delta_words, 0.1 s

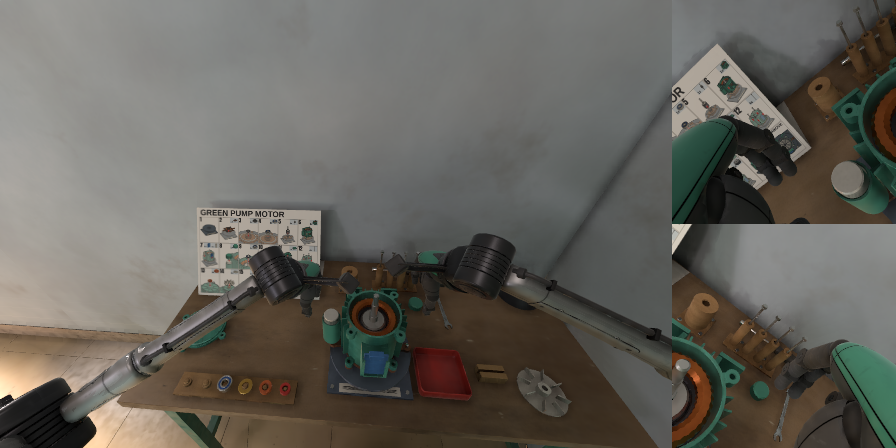R 177 405 336, 2 100 5, 7 -5 100, 59, tips 15 10 125, 24 84 126, 7 84 126, -10 40 66, -22 39 60. L -56 445 348, 1 100 2, -12 2 -99, 36, tips 15 -21 124, 24 -72 125, 6 -72 125, -10 -40 66, -22 -39 59. Base. Camera 690, 0 57 82, 100 0 0

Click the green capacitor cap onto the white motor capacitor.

R right 18 down 27 away 42 tipnear 3 tipleft 1 open 4t500498500i500502500m500502500r500500499l500500500 L left 45 up 25 near 8 tipnear 1 cw 2 open 1t500500500i499501500m500500500r500500500l500500500 B500500500
